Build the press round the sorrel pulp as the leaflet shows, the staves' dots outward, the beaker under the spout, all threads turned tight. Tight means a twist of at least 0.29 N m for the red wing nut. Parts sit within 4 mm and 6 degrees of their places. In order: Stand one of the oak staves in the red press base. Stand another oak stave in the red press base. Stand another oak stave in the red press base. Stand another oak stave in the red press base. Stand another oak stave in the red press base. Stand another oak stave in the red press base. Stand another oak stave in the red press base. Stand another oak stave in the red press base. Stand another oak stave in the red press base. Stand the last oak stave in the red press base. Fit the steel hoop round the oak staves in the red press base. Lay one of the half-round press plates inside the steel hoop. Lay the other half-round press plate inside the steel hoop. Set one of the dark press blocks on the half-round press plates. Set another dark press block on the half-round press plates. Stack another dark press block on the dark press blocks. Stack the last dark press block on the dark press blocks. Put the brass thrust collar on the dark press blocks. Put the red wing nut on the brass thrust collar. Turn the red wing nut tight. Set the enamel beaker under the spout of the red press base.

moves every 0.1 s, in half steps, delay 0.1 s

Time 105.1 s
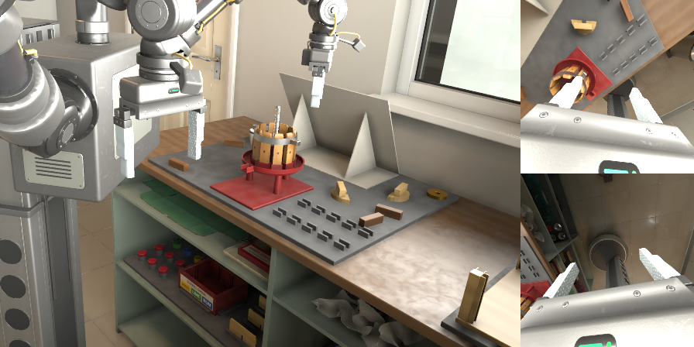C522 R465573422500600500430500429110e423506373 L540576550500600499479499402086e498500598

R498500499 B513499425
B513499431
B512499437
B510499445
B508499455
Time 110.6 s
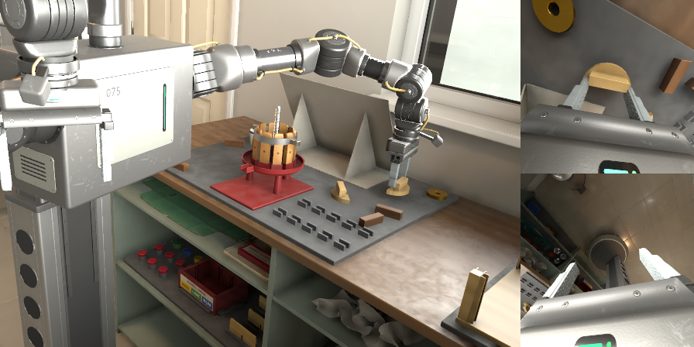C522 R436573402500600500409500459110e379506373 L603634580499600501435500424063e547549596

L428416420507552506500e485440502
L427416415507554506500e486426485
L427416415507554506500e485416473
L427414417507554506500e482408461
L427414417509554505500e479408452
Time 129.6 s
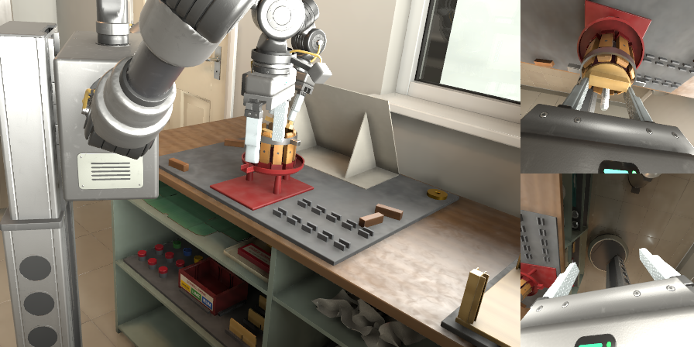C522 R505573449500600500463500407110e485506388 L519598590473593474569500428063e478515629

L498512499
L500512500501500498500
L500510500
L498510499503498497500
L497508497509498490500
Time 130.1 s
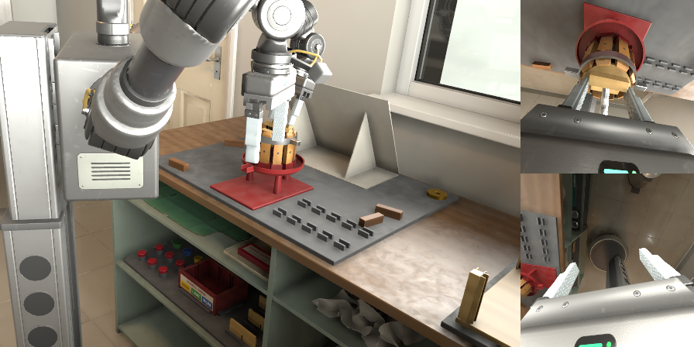C522 R505573449500600500463500407110e485506388 L519601590474593475569500428063e478517630

L497504497515500484500
L497502495518502480500
L497502497519500479500
L497502497519500479500
L499504498515500484500
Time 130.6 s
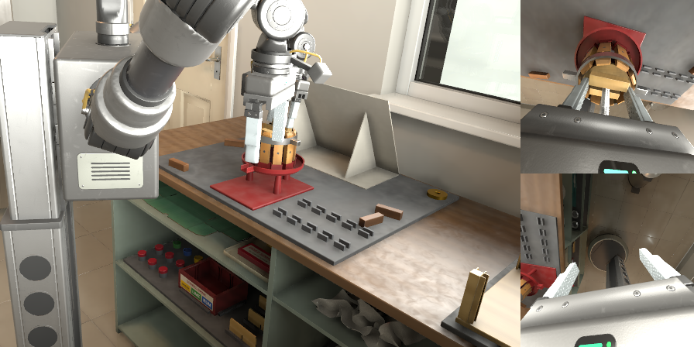C522 R505573449500600500463500407110e485506388 L518603589488599488569500428063e475514630

L498508499511500491500
L498510499508500494500
L498510499507500492500e500494492
L500510500504500493500e502496494
L498510499
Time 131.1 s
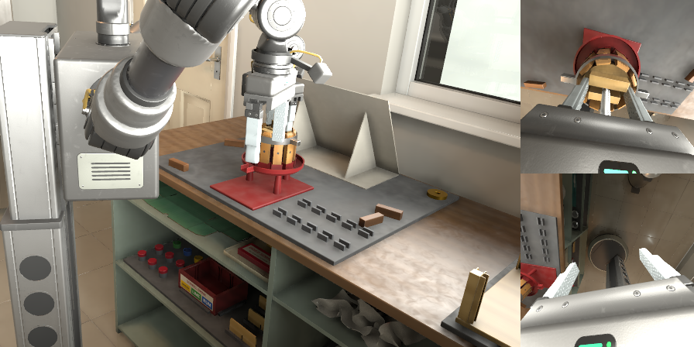C522 R505573449500600500463500407110e485506388 L518605589499600499569500428063e475512628

L498512499
L500514500
L500512500
L500510500
L498510499
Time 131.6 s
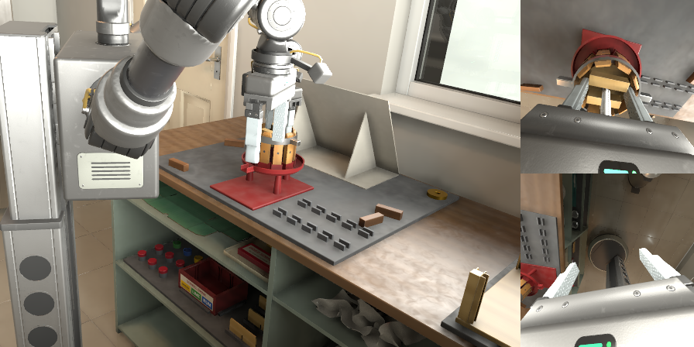C522 R505573449500600500463500407110e485506388 L518608589500600499569500428063e476513629

L498510499
hold
hold
L500500500500500500500
hold
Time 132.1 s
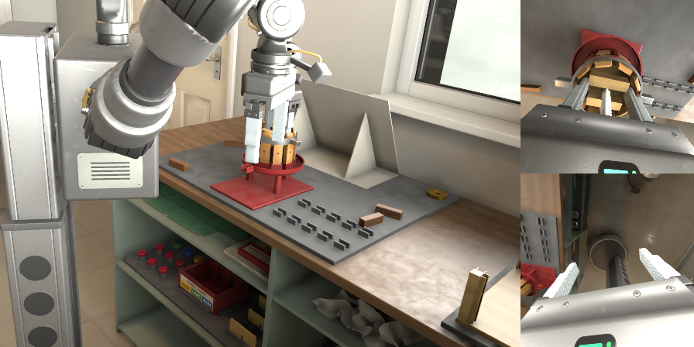C522 R505573449500600500463500407110e485506388 L518609588500600500569500428063e477514629

hold
hold
L500500500500500500510
L500500500500500500505
hold
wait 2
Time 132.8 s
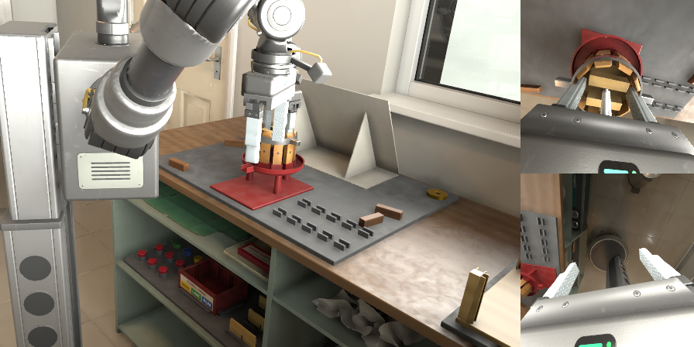C522 R505573449500600500463500407110e485506388 L518609588500600500569500428068e477514629

L499482502
L499454502
L500422500
L500396500500500500524
L494388513500496500500e448442486
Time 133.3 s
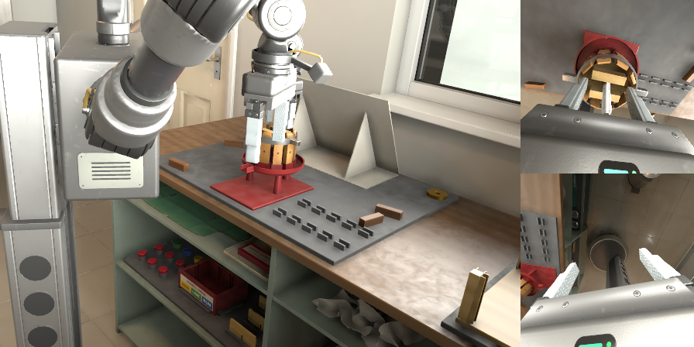C522 R505573449500600500463500407110e485506388 L518597589500600500569500428068e471506628

L485398535500490500500e440448499
L475448563499484502500e446480528
L467516588499480502500e457518558
L463564602499476502500e463544575
L463578602500474500500
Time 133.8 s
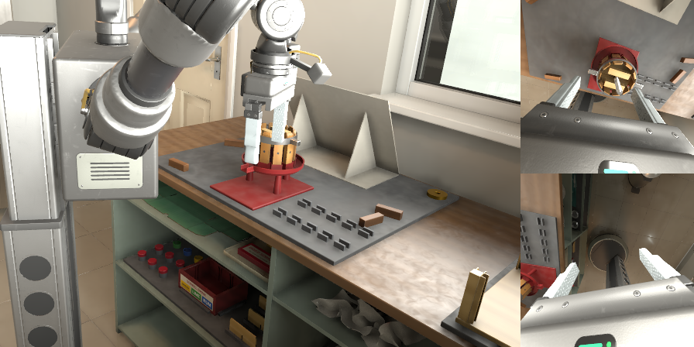C522 R505573448500600501463501407110e485506388 L513583601500600499576500436092e459502633

L462576597502476501500
L462574593502476501500
L462574593502476501500
L460576597502476501500e454558557
L462576597500476500500e453562553
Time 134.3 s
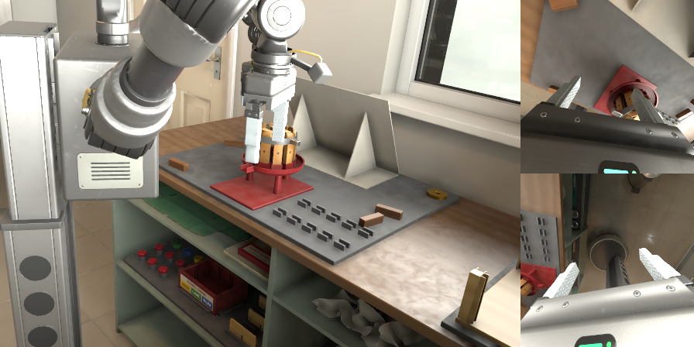C522 R505573449500600501463501407110e485506388 L503603627500600499589500455092e449518653

L462576597501476498500e450578554
L463576595502476499500
L463574595502476501500
L464574593502476501500e455572532
L464572592502478501500e458570527
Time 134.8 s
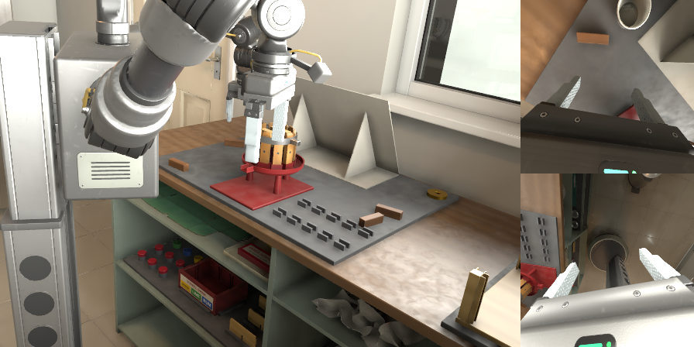C522 R505573449500600500463500407110e485506388 L491626656500600499598500478092e433541667

L472564573502482501500e471560519
L484552547501488498500
L493536523
L500518506
hold
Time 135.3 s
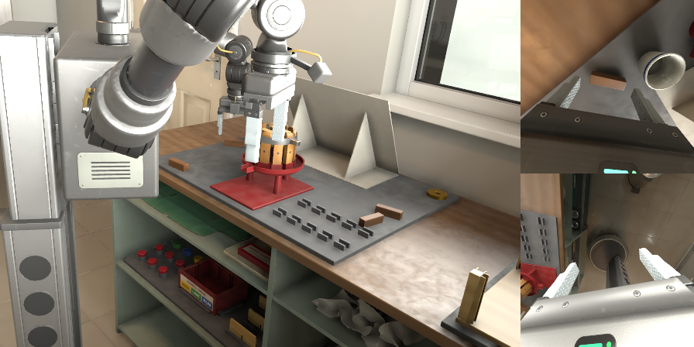C522 R505573449500600500463500407110e485506388 L486640670500600499599500489092e429551670

hold
L500500500
hold
hold
L501512498e504514501
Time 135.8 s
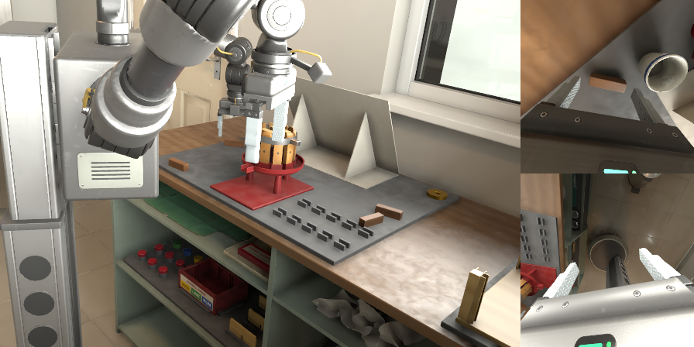C522 R505573449500600500463500407110e485506388 L486641669500600500599500489092e429551670

L502532499502498501500e508526502
L500536500e510524501
L502520501500500500460
L500506500500500500460
L500500500500500500460
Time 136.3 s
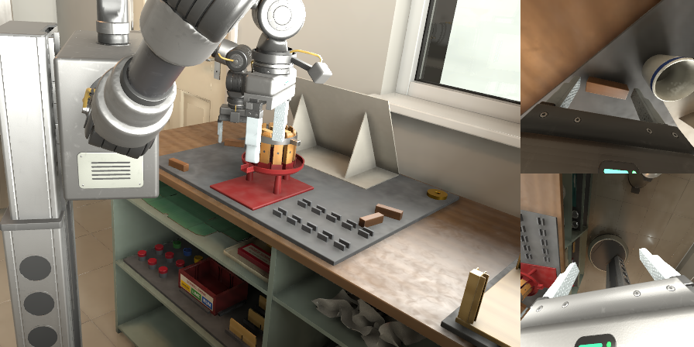C522 R505573449500600500463500407110e485505388 L486647669500600500599500490088e430555670

L500500500500500500460
L500500500500500500460
L500500500500500500490
L500500500500500500490
L501482498500500500490
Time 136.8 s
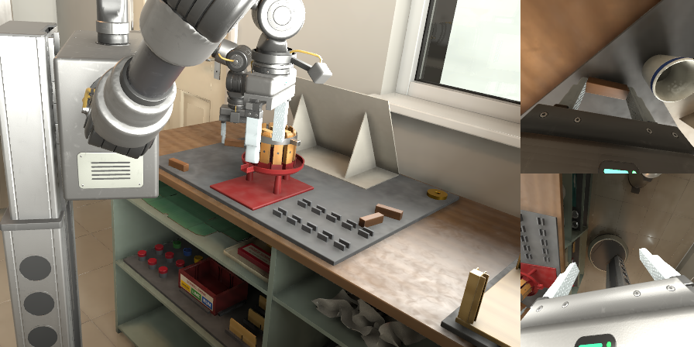C522 R505573449500600500463500407110e485506388 L486647669499600500600501490069e430555670

L501456496
L506428481500494500500
L513410456500486500500
L523412430500478500500e522452488
L530426407499472502500e544440480
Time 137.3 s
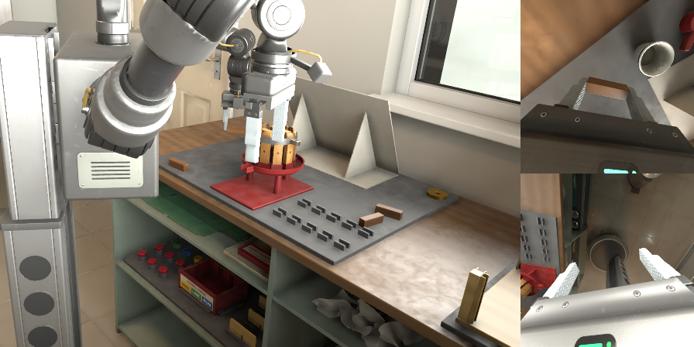C522 R505573449500600500463500407110e485505388 L488631663501600500600499497069e429550670

L537438392499466502500e559434472
L537444390499466502500e560430466
L536444388498464501500e562432460
L534444387498464501500e563440456
L536444386498466499500e565430444
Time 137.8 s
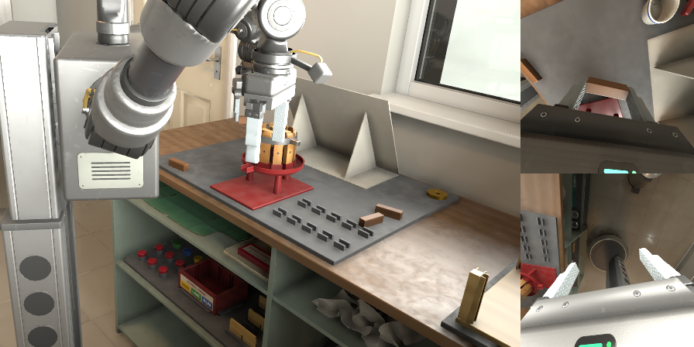C522 R505573449500600500463500407110e485506388 L499613632500600501595500531069e447530660

L536446388498466499500e563428435
L536446388498464501500e562438433
L536446388499464502500e562450431
L537448390500466500500e559454428
L537454392498466499500e556460425
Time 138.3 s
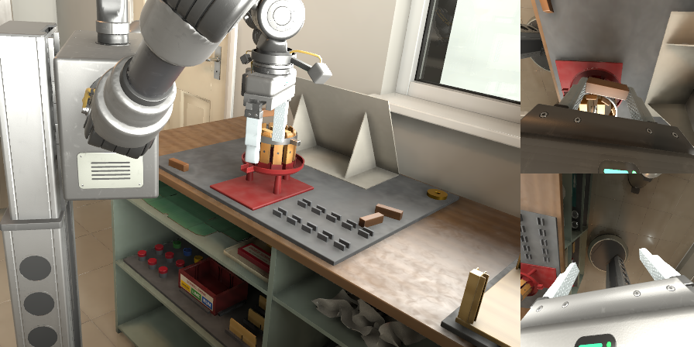C522 R505573449500600500463500407110e485505388 L509598603500600501580500560069e463514641

L527484418498474499500
L513524456
L504538487498496499500
L499526502
L499512504
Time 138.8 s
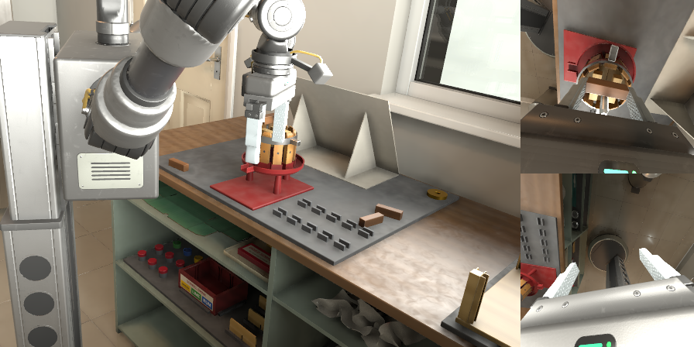C522 R505573449500600500463500407110e485506388 L513601591500600500572500569069e471514634

hold
hold
hold
L500500500
hold
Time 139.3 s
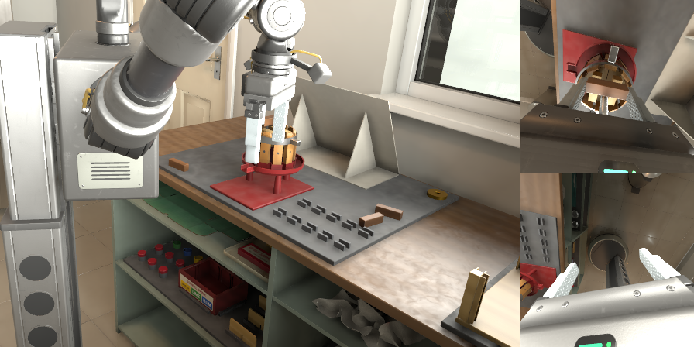C522 R505573449500600500463500407110e485506388 L513601591500600500572500569069e472515635

hold
L501504498
L501512496
L501514498
L500514500
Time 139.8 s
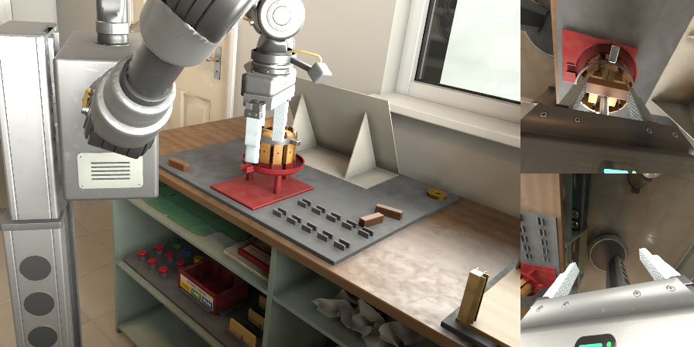C522 R505573449500600500463500407110e485506388 L513603591500600500572500569069e473516635

L498510499
hold
hold
hold
L500500500
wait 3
L500500500500500500510
L500500500500500500509
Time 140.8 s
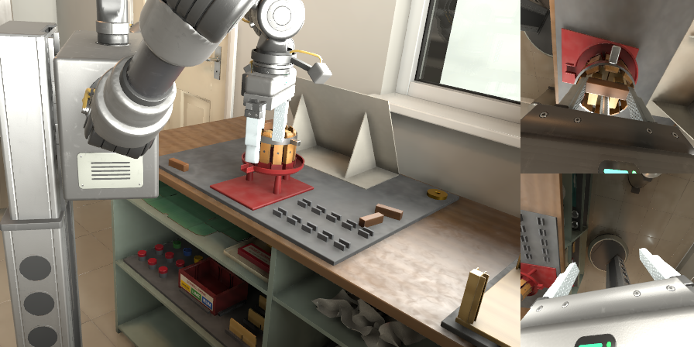C522 R505573449500600500463500407110e485506388 L513604591500600500572500569069e473516635

hold
hold
L500496500
L500474500
L507448498
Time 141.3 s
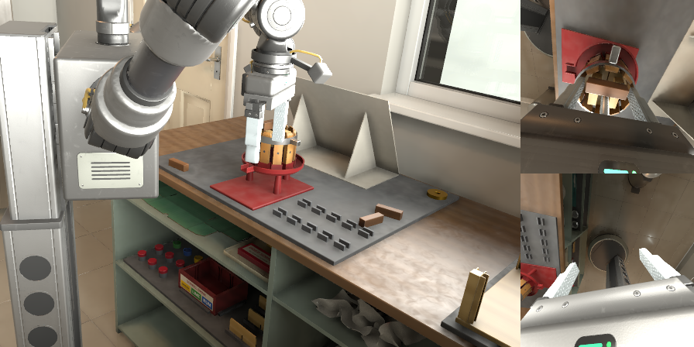C522 R505573449500600500463500407110e485506388 L513604591500600500572500569078e473515635

L537446480497496497500
L574462464493492494464
L598502452492492491500
L609536449491490489500e562530452
L612554448489488488500e565540451
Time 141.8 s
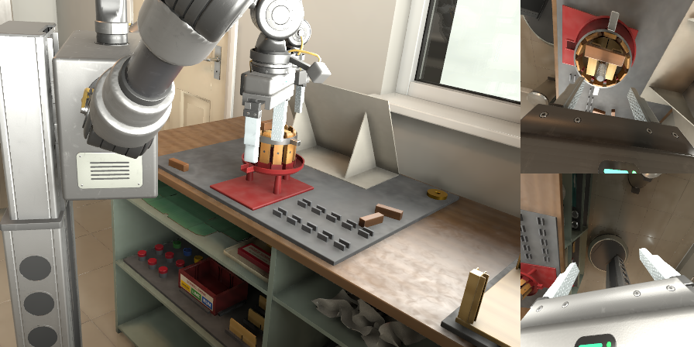C522 R505573449500600500463500407110e485505388 L526595584504600496569500572074e478514627

L612556448489488488500
L610556447491490487500
L610556445492490485500
L610556447491488487500
L614558449491488487500
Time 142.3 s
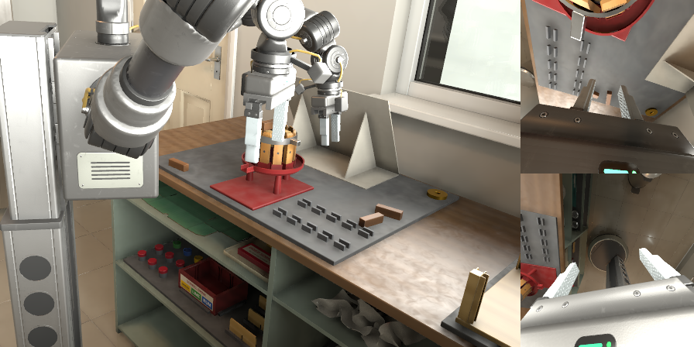C522 R505573449500600500463500407110e485505388 L559611569515598488561500579042e498530609

L612556448492490485500
L610558447492490485500
L595570455493490488500
L575584464495492490500
L546580480
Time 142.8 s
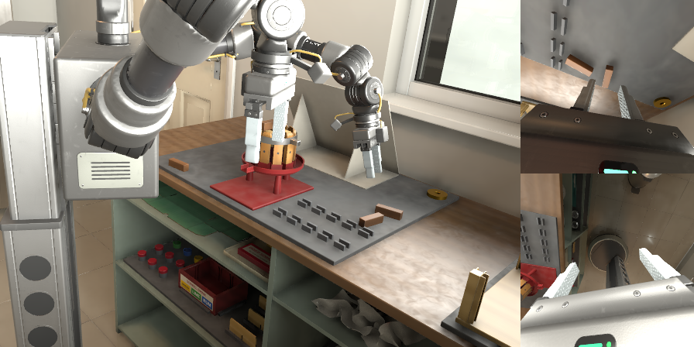C522 R505573449500600500463500407110e485505388 L584625557525595483554501584042e508546590

L516566494499498496500e508548486
L502544501e503520505
L499522502e502508507
Le502508501
L500502500
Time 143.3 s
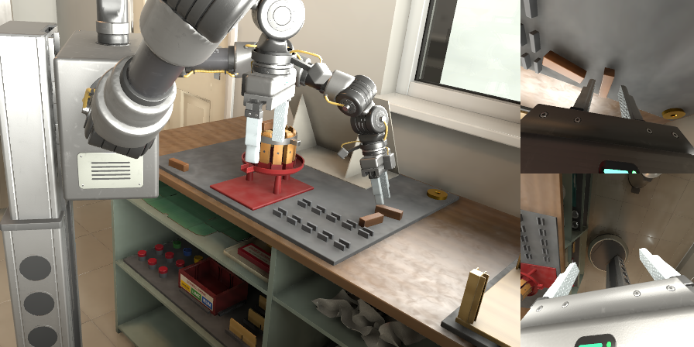C522 R505573449500600500463500407110e485506388 L590640554529594482552500585042e511558583

hold
hold
L500518500
L498536499499502498500
L499532498
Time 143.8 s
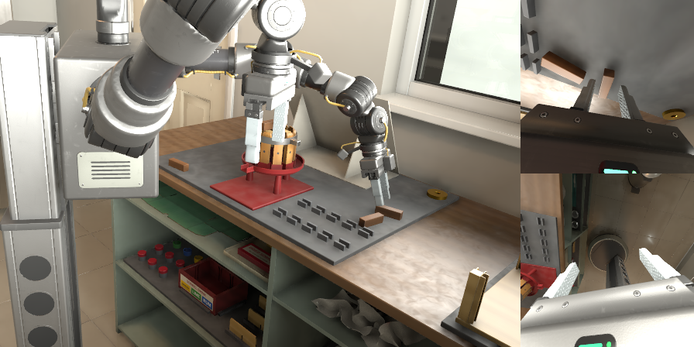C522 R505573449500600500463500407110e485505388 L590643554529594482552500585042e511561584

L500512500500500500460
L500504500500500500460
L500500500500500500460
L499500502500500500462
hold
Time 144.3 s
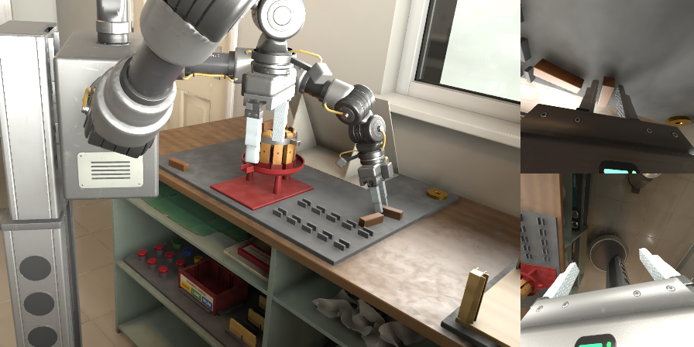C522 R505573449500600500463500407110e485505388 L590646554529594482553500585024e511563584

L500500500
L498496501
L491476503500506500500
L480450511500516500500
L451434525500540500500e482428580
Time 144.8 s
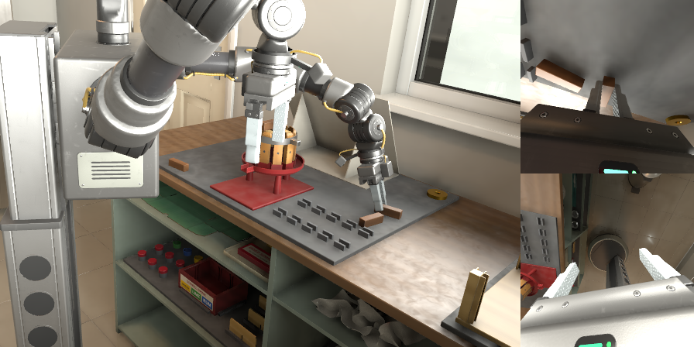C522 R505573449500600500463500407110e485505388 L589644554529594481554500584019e511561586

L420430537500564500500e469414602
L405426547500576500500e459412601
L398426547499578502500e454416584
L398426547499580502500e450418569
L400426547499580502500e450428556
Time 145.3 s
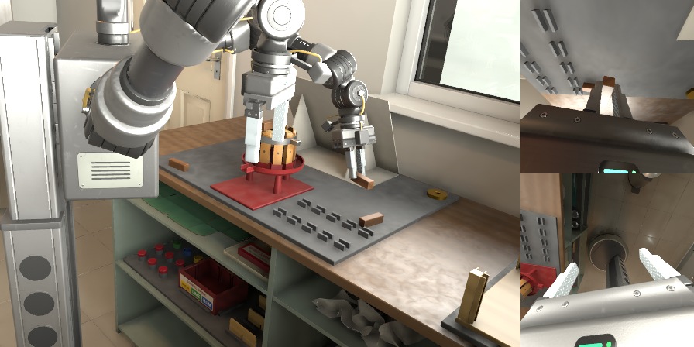C522 R505573449500600500463500407110e485505388 L569625564516594469590499544019e502539609

L400426547501580502500e451436544
L399426551501580502500e452438536
L399426551501580502500e453440525
L398426553499582502500e452442519
L401430552499580502500e457446512
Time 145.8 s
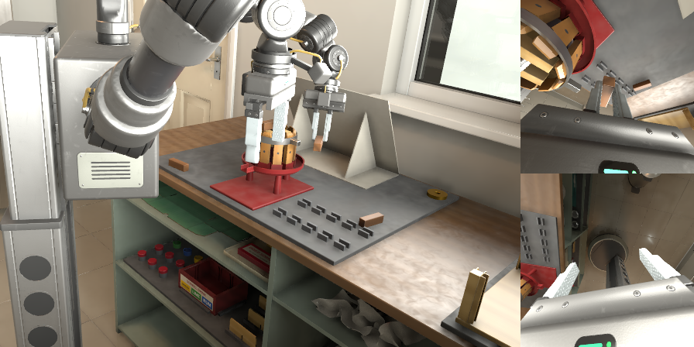C522 R505573449500600500463500407110e485506388 L540604578490594468594498465019e485519623

L410444548501572502500e464458508
L440486532501548502500
L473528515501522502500
L493534504501508502500
L499520502
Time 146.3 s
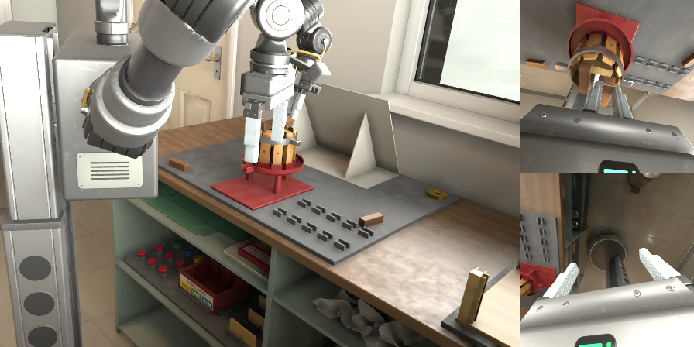C522 R505573449500600500463500407110e485506388 L524598586476594476570499429019e481515625

hold
hold
hold
hold
hold
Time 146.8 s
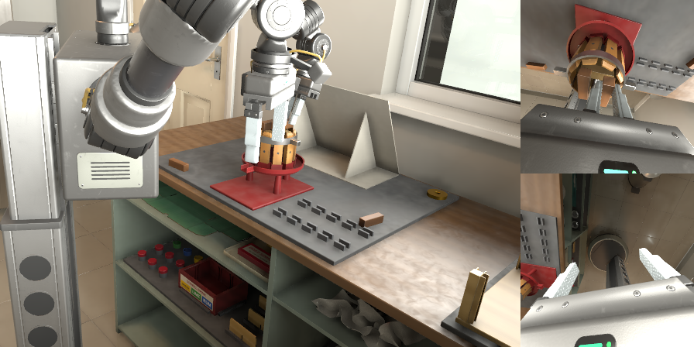C522 R505573449500600500463500407110e485506388 L524600587476594476569500428019e481516625

L498508501
L495514503
L496514501
L498510501
L500506500
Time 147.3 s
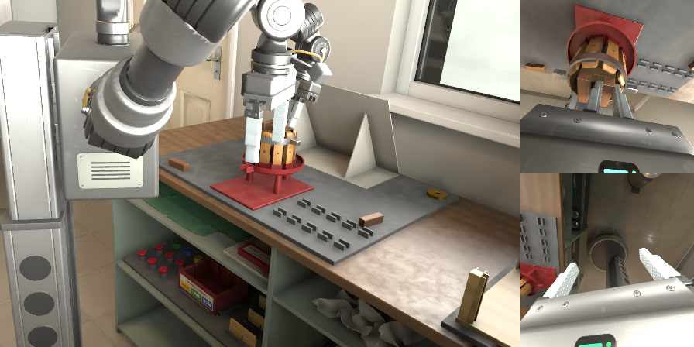C522 R505573449500600500463500407110e485505388 L523603587476594476569500428019e482518626

L500504500500500500500
hold
hold
L500500500500500500500
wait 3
L500500500500500500510
L500500500500500500506
hold
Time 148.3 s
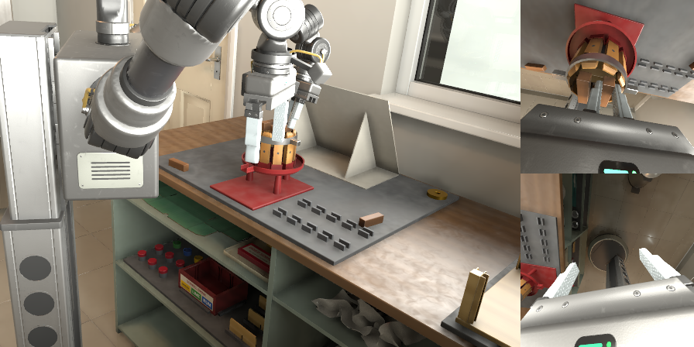C522 R505573449500600500463500407110e485506388 L523603587475594476569500428019e482518626

hold
L500488500
L502460501
L499426502
L496392501
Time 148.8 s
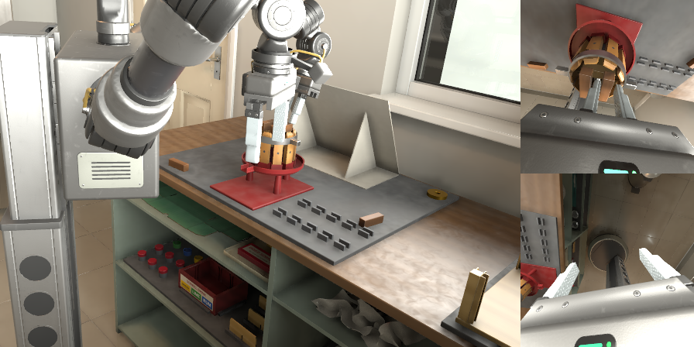C522 R505573449500600500463500407110e485505388 L524595587475594476569500428025e480513624

L475392505498500501540
L434430518494498505540
L397484530493496508540e424496579
L382532538491494510540e423528602
L380558539491494510536
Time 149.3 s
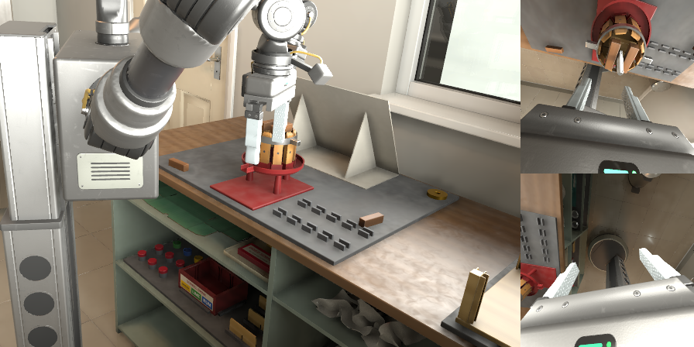C522 R505573449500600501463500407110e485506388 L505583592472592471571499430070e463507636

L383566534491496510500
L383568529491496508500
L383568529491494508500
L382566531491494510500e417584575
L381566535491496510500e414588564
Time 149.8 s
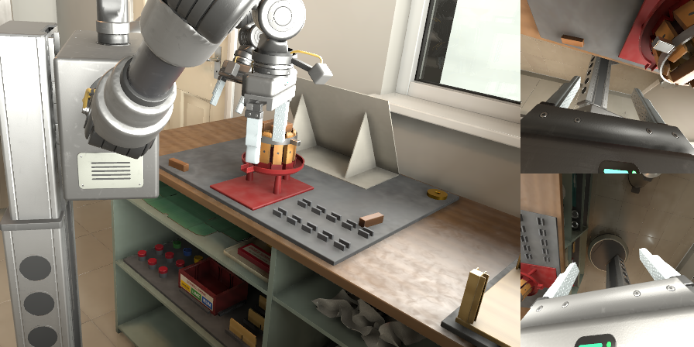C522 R505573449500600501463500407110e485506388 L473600601468587462575499434092e441527660

L383570534493496508500
L389576529493496508500
L405588524494496507500
L439608515496498505500
L468614509
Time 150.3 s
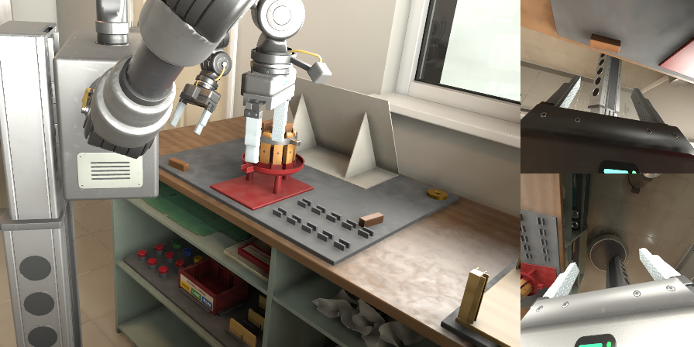C522 R505573449500600500463500407110e485506388 L448620607464582456577499436092e422547670

L488596505e512552508
L498568501e513538504
L500536500e511520499
L500514500
hold
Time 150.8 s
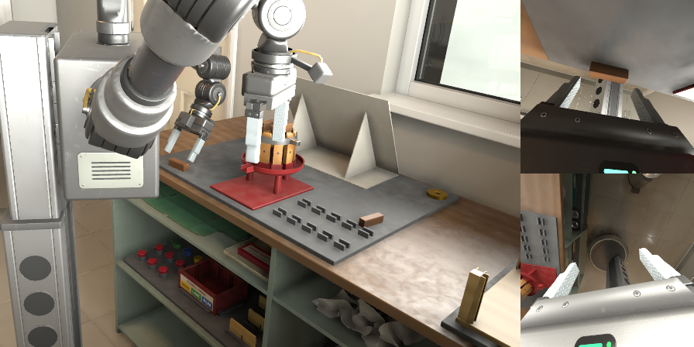C522 R505573449500600500463500407110e485506388 L446639608463582456577500436092e424558671

hold
hold
L500520500500498500500
L499538502
L499532502e506518502
L500512500500500500460e498518501
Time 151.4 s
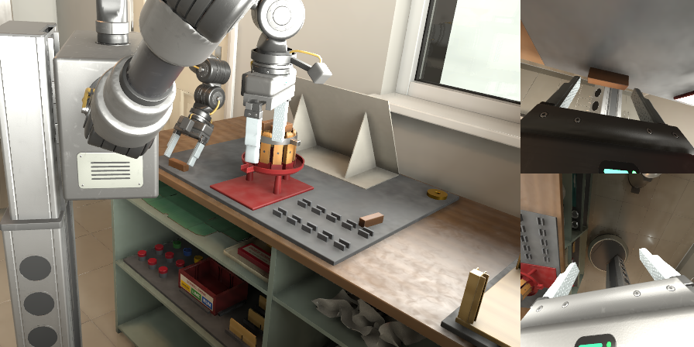C522 R505573449500600500463500407110e485506388 L446644608463582455577500437092e426561671

L500502500500500500460e496510501
Re502498501 L500500500501500498460e496500501
L500500500501500498460
L500500500500500500460
L500500500499500502490
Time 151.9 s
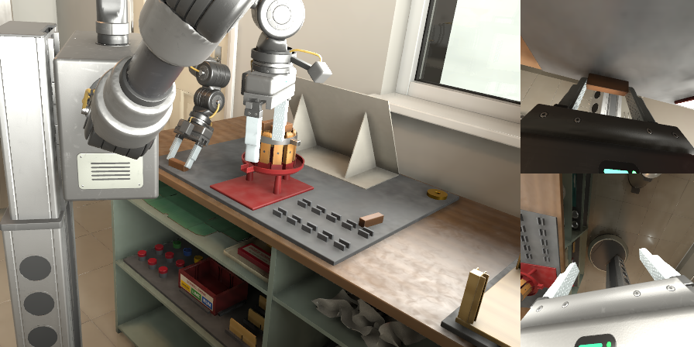C522 R505573449500600500463500407110e485506388 L446645608464582455577500437069e425562671

L501496498500500500490
L507474498500500500490
L520446496
L550424488500502500500
L577414481500504500500
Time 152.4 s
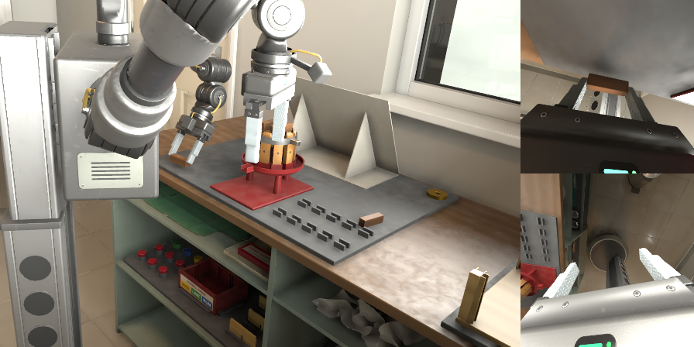C522 R505573449500600500463500407110e485506388 L449637608464582455578500437069e427558671

L590408477
L595406476499504502500e579434474
L593406476e580428463
L593408476498504499500e574420455
L595406476498504499500e571414446
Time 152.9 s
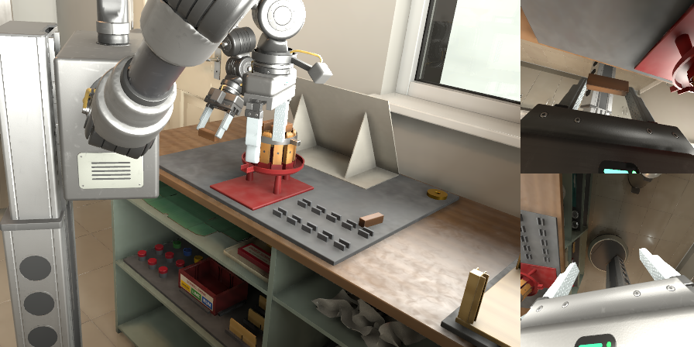C522 R505573449500600500463500407110e485505388 L473613602462582457575500434069e448540663

L595406476500504500500e568404433
L595406476500504500500e564408425
L593406476500504500500e561404410
L592408478500504500500e561406395
L592412478e559406374
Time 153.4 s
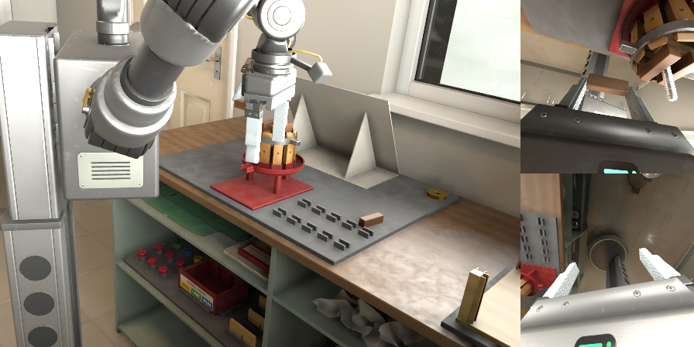C522 R505573449500600500463500407110e485506388 L496590597461582458573500432069e462519647

L597426477500504500500e568420351
L593452476e576456352
L565522484e561514437
L529592494500502500500
L507606506
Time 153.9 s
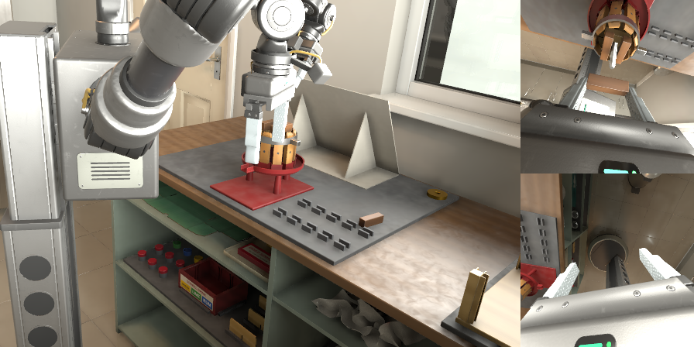C522 R505573448500600501463501407110e485506388 L520580590459582460571501429069e481510618

L499582510
L498548501
L499522496
L499506496
hold
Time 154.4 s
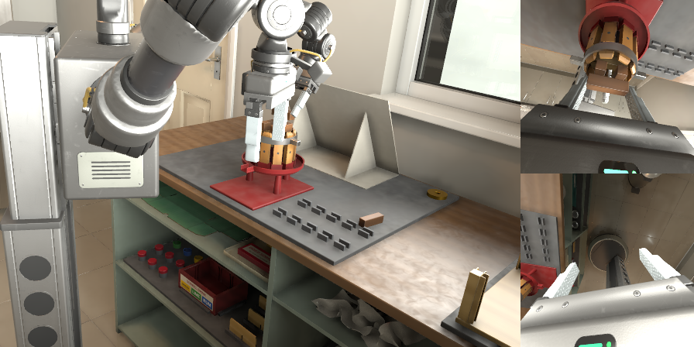C522 R505573449500600500463500407110e485506388 L520595591459582459571500429069e483518625

hold
hold
hold
L498506493
L494512492502500499500
